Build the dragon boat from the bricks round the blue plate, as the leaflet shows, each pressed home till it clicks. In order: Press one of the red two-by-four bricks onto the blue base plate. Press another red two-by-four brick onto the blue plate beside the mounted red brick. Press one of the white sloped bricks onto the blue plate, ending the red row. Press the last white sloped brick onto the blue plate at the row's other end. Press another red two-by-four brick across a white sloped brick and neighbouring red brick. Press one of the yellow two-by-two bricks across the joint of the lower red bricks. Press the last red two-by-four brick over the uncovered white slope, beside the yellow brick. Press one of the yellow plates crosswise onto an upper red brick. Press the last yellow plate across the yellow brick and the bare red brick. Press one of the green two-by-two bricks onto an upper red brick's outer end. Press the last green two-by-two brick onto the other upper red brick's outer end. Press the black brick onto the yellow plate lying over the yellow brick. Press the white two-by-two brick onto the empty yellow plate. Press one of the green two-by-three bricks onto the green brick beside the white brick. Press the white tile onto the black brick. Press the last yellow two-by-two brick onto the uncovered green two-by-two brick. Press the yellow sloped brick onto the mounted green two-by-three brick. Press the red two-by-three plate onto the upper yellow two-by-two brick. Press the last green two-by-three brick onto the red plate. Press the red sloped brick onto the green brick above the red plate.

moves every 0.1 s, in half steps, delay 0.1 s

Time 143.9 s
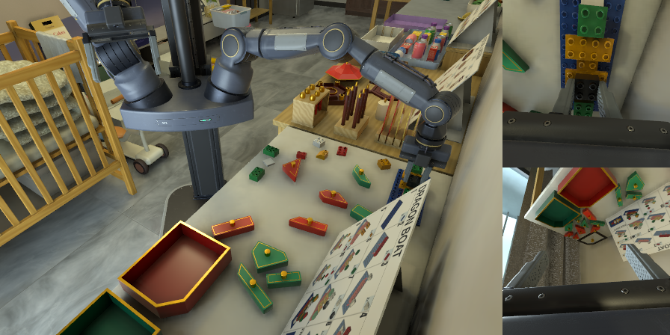C539 R434565410518577439596500528110e364509496 L609656425500600500587500451030e557575479

L497502502
L497502502
L498504501
L498510501
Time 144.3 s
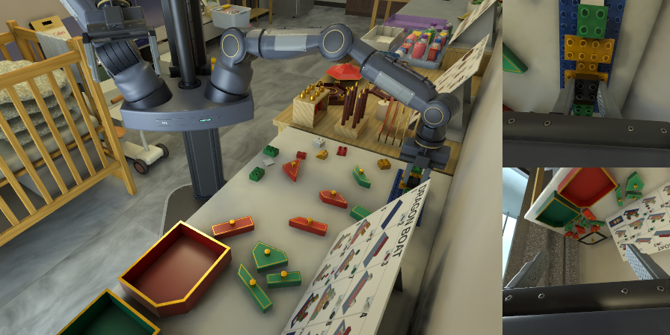C539 R434565410518577439596500528110e364509496 L609657425500600500587500451030e557575479

L498516501
L498522501
L498526501
hold
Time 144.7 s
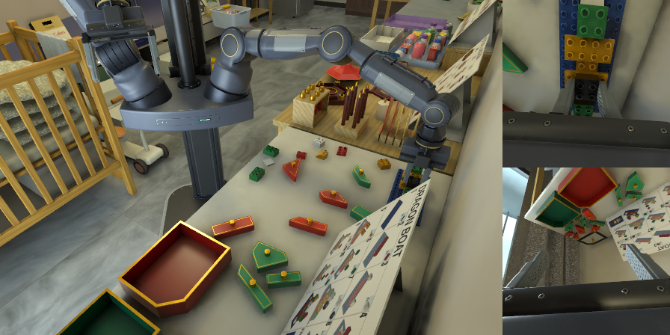C539 R434565410518577439596500528110e364509496 L609657425500600500587500451030e557576479

hold
hold
L498512501
L498500501
L497490502
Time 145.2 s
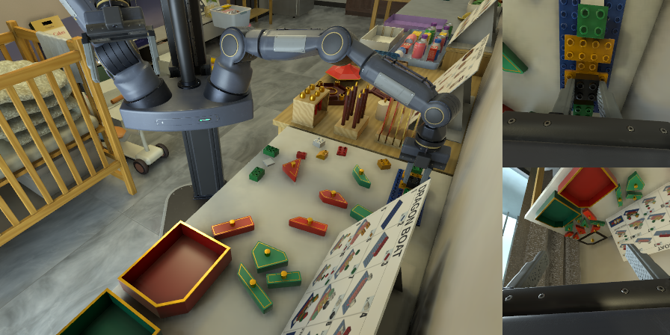C539 R434565410518577439596500528110e364510496 L609657425500600500587500451030e557576479

L497484502
hold
L499492503
hold
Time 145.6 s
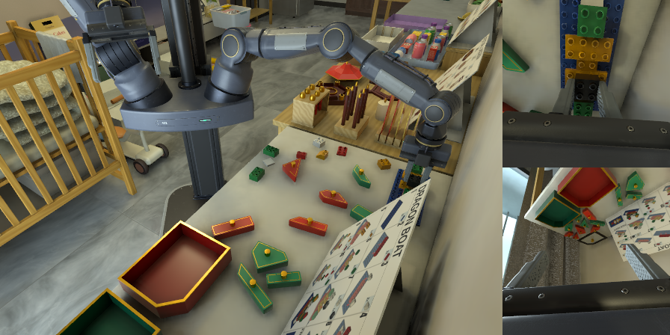C539 R434565410518577439596500528110e364509496 L609655425500600500587500451030e557574479

hold
hold
hold
L497496502
hold
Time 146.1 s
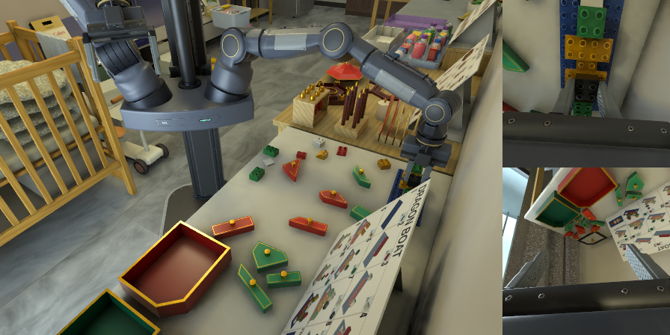C539 R434565410518577439596500528110e364509496 L609655425500600500587500451030e557574479

L497496502
hold
hold
L497500502
L497504502
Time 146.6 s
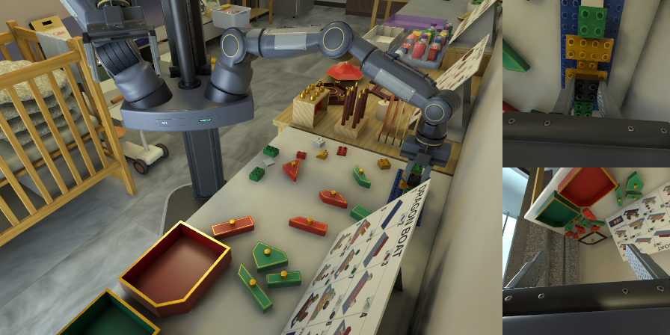C539 R434565410518577439596500528110e364509496 L609655425500600500587500451030e557573480

L497504502
L498504501
L498502501
L498502501
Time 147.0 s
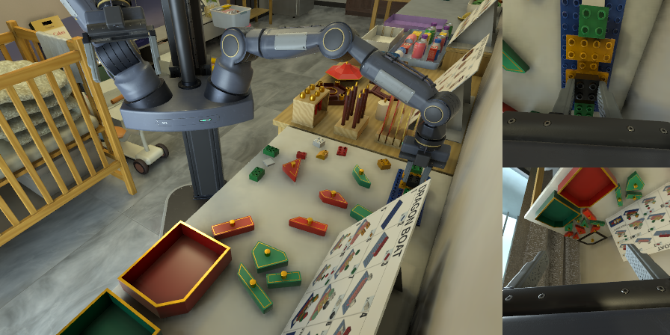C539 R434565410518577439596500528110e364509496 L609656425500600500587500451030e557574479

L498502501
L497504502
L497510502
L497518502
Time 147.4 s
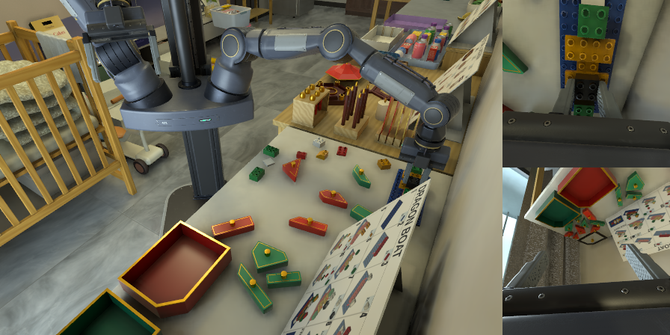C539 R434565410518577439596500528110e364509496 L609657425500600500587500451030e557575479

L497524502
L497524502
hold
L497526502
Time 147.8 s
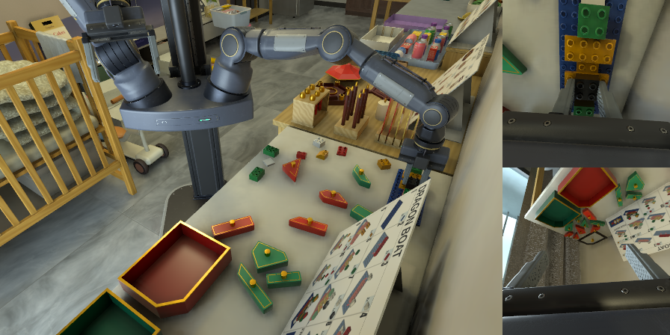C539 R434565410518577439596500528110e364509496 L609658425500600500587500451030e557576479

hold
hold
L498512504
L498500504501500502514
L497496502
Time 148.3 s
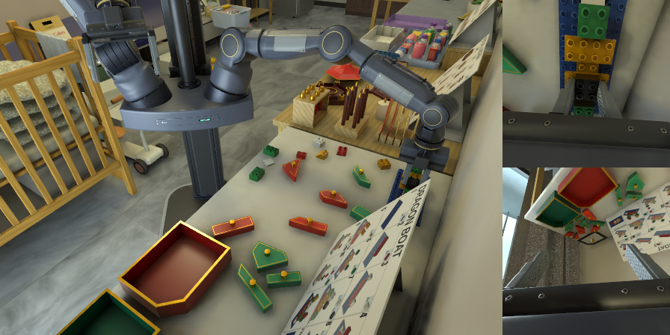C539 R434565409518577439596500528110e364510496 L609658425500600500587500451030e557576479

hold
hold
hold
hold
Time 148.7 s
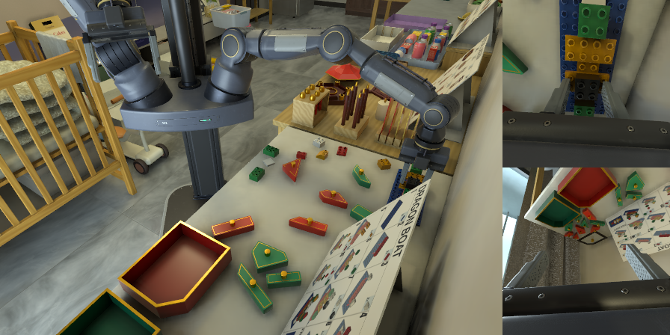C539 R434565410518577439596500528110e364509496 L609657425500600500587501451044e557575479

L498472501
L498446504
L496428519500496500500e503448527
L494424542500490500495
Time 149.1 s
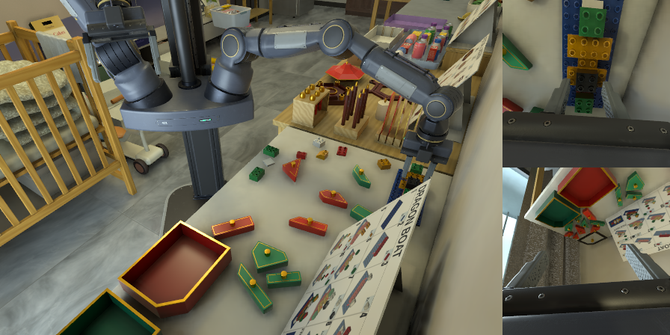C539 R434565410518577439596500528110e364509496 L609648426500600500588500452044e557568482

L495436575500484500500
L493454603500482500500
L492462623500480500500
L490464626500478500500
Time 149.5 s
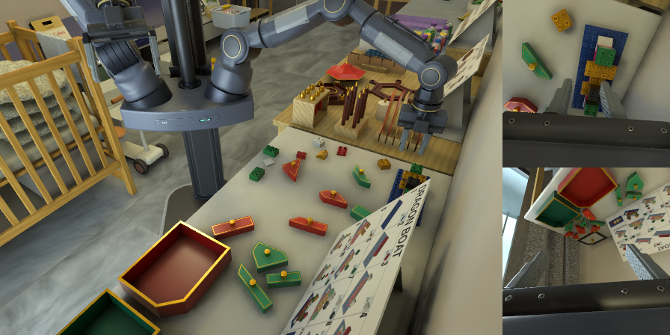C539 R434565410518577439596500528110e364509496 L608637446500600500593500464039e557548498

L488464628500478500500
L489466625501478502500
L491464628501478502500
L490466624500480500500
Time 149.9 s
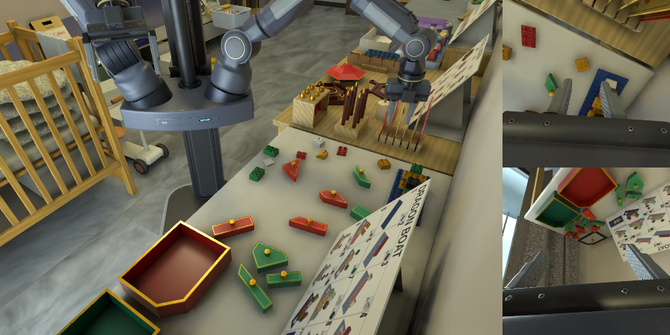C539 R434565410518577439596500528110e364509496 L606630474500600500598500480039e550533514

L491468621500482500500
L492472604500486500500
L494478578501490502500
L495484554
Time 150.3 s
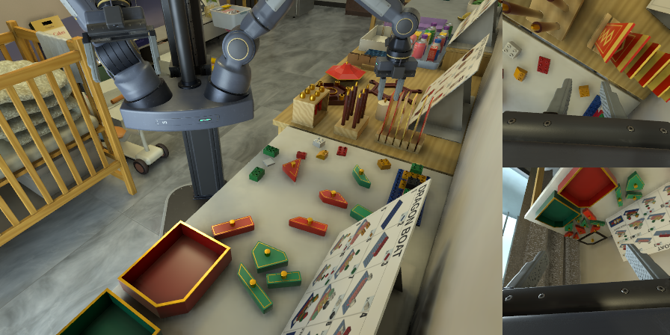C539 R434565410518577439596500528110e364509496 L605624496500600500600500491039e543525523

L497490528500498500500
hold
hold
hold
L497498502
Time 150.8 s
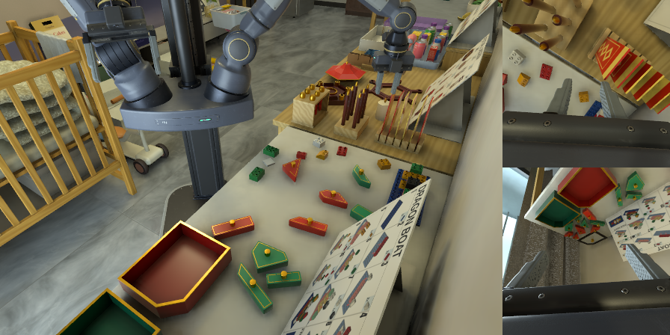C539 R435565410518577439596500528110e364509496 L605623499500600500600500492039e542524524

hold
B504498503
L498498501 B510494507
B516490513
B523487518
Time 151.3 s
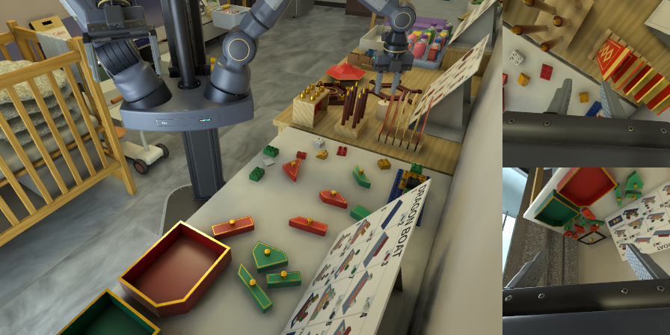C539 R435565407518577439596500529110e363509490 L604623499500600500600500494039e540524522

B529483522
B536479527
B540477531
B546474536
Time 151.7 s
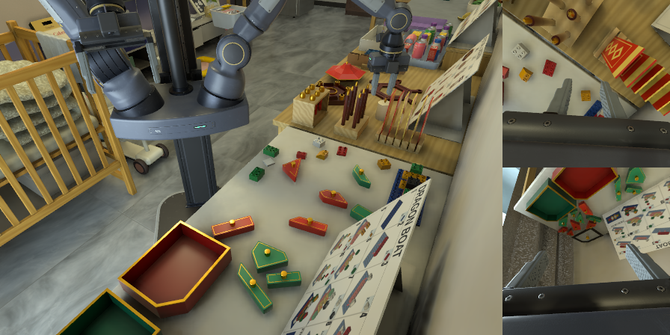C539 R438565393523577440593500536110e360509469 L600623497500600500600500501039e534524515

B551472540
B555470543
B557468543
B560466546
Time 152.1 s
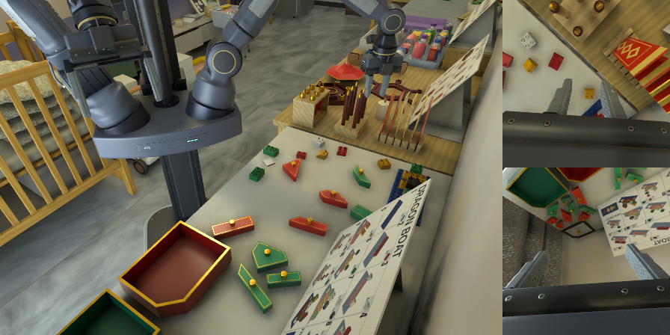C539 R445565370530577444588500547110e359509435 L593623494500600500599500513039e526524503

B561467547
B562466548
B562466548
B562466548
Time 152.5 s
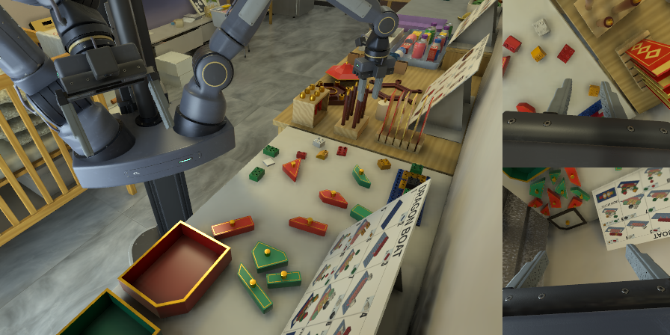C539 R458565345538577449580500559110e363509396 L586623488500600500596500527039e518524488

B559467545
B557468544
B555469543
B551471540
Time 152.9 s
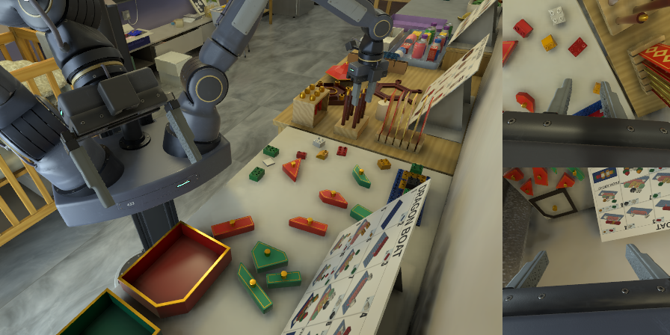C539 R472565323545577454571500570110e371509361 L580623482500600500592500540039e513524473

B546474535
B541477532
B537479528
B530483524
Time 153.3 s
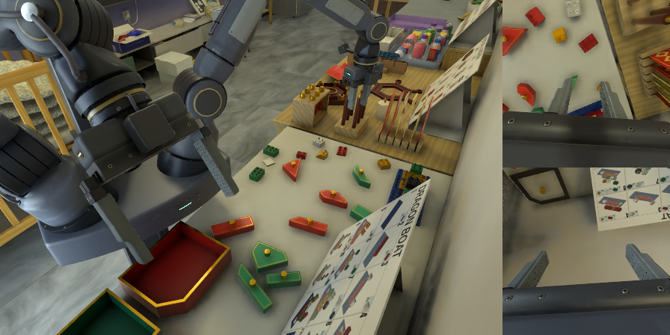C539 R486565307549577459564500577110e380509336 L576623477500600500587500550039e510524461

B524486519
B517490513
B511494508
hold
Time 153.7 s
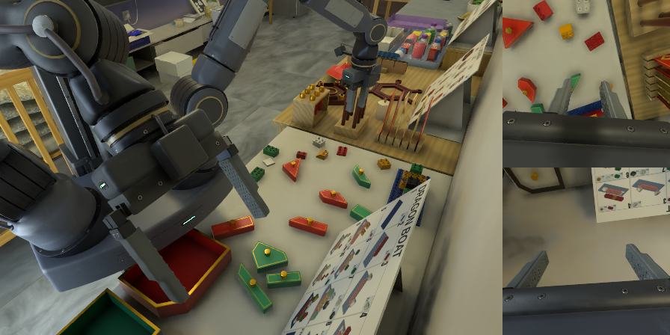C539 R493565300551577462560500580110e385509326 L574623474500600500584500554039e509524456

hold
hold
hold
hold
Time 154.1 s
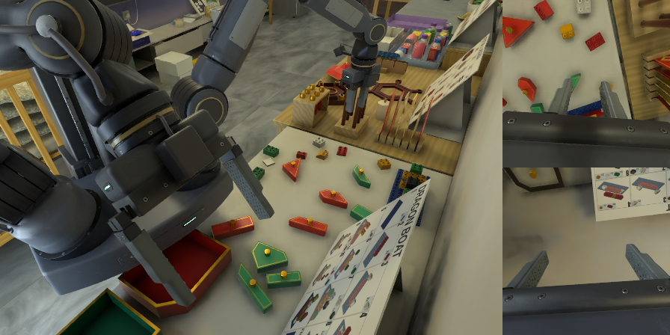C539 R494565300551577462559500580110e386509326 L574623475500600500584500554039e510524456

hold
hold
L496500502
L487512511500498500500
L476528524500496500500
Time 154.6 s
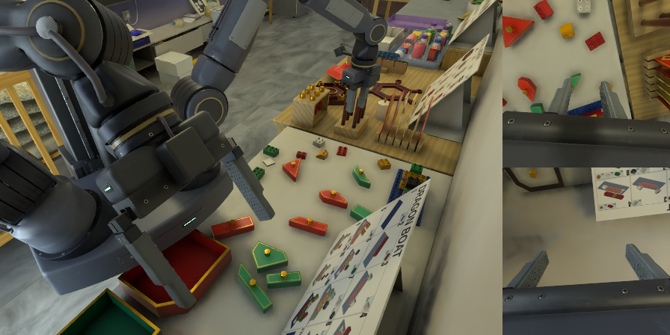C539 R494565300551577462559500580110e386509325 L574624475500600500584500554039e510524456

L465546542500492500500
L454562553500488500500
L447572562500486500500
L445576564500484500500
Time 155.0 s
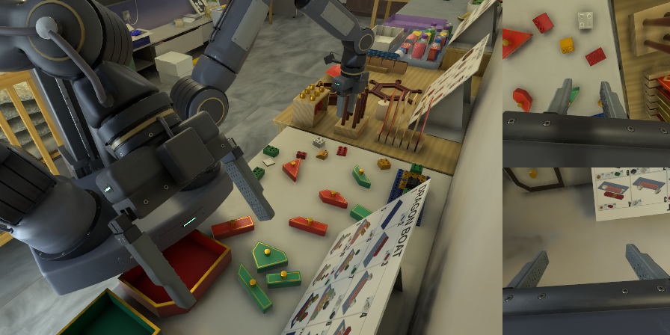C539 R494565300551577462559500580110e386509325 L567635484500600500580500560039e511528461

L448570558500486498500
L454560551500490498500
L465546540500492500500
L476530526
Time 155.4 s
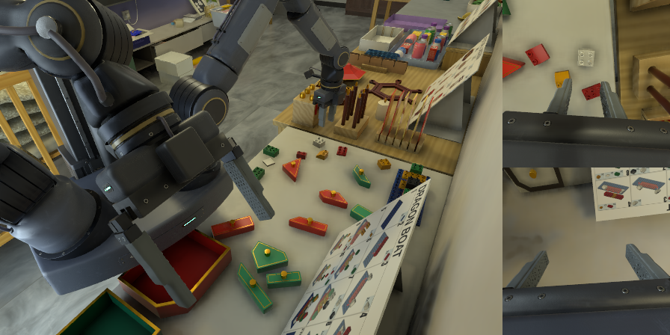C539 R494565300551577462559500580110e386509325 L557650497500600499574500567039e512534469

L487514513
hold
L498498500
hold
L498500500500500500496
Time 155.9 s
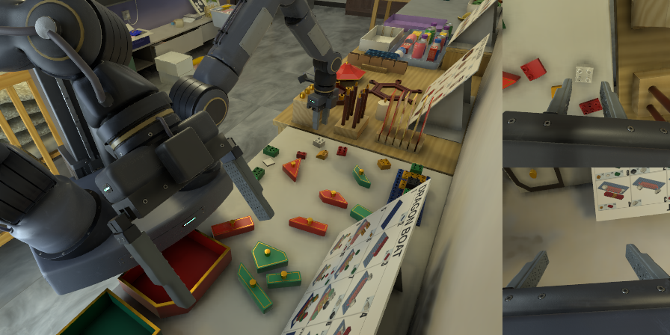C539 R494565300551577462559500580110e386509325 L555653499500600500573500568039e512535470

L500514494
L501528488
L501538488
L500542494
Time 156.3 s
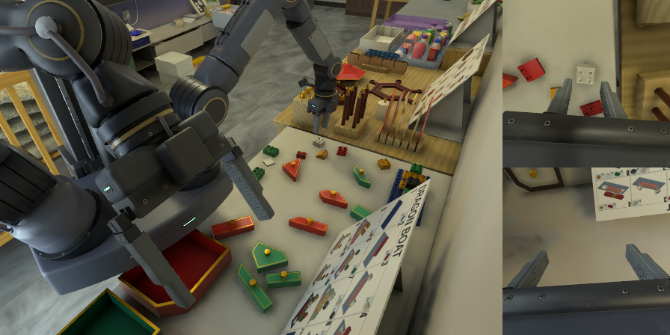C539 R494565300551577462559500580110e386509325 L555659497500600499573501568039e515538471

L498542498
L498542500502502498500
L498536502
L498528500500500500500
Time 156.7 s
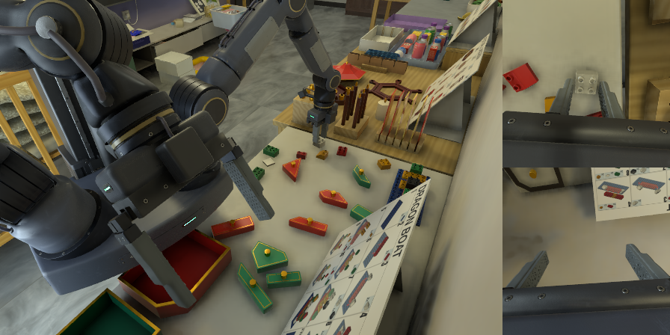C539 R494565300551577462559500580110e386509325 L555668497500600500574500567035e518544473

L498514500
hold
hold
L498498500500500498465
hold
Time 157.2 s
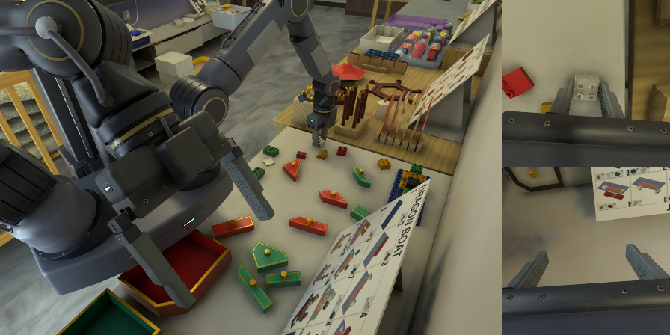C539 R494565300551577462559500580110e386509325 L555670497500600500574500568035e519546474

L498498500500500500500
hold
hold
hold
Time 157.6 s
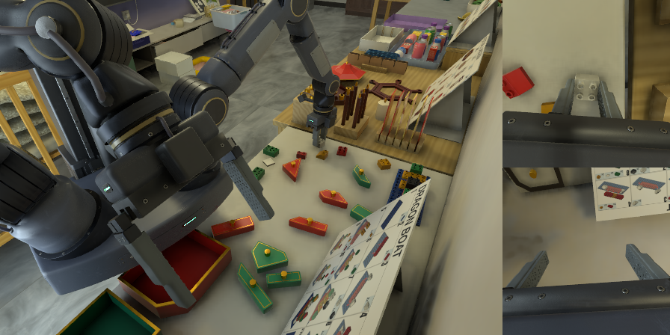C539 R494565300551577462559500580110e386509325 L555670497500600500574500568030e519546474

hold
hold
L498474500
L498448498500502500500
L504424494500512500500
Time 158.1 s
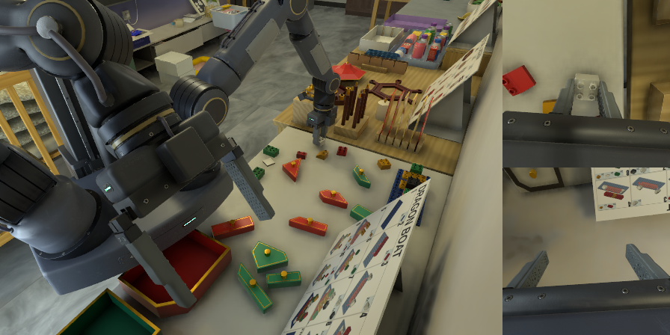C539 R494565300551577462559500580110e386509325 L555665497500600500574500567030e517542472

L513420483500524500500
L537436461500532500500
L563456434500540500500
L580474418500546500500
